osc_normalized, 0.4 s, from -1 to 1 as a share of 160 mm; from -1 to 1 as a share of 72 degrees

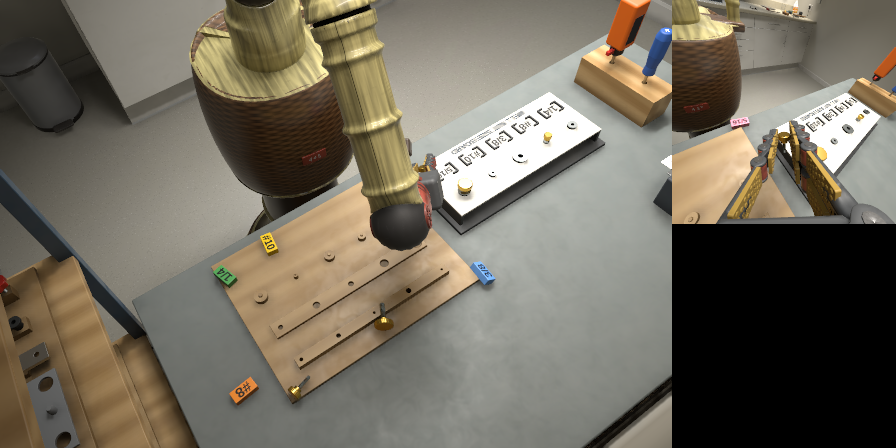R 472 119 118, -63 54 -55, 49 83 25, 18. Base. Camera 1026 -256 891, -55 19 -81, 45 89 -9

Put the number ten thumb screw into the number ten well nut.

[0.156, 0.506, 0.019, 0.016, 0.236, -0.009, 1.00, 0.000, 0.000, 0.000]
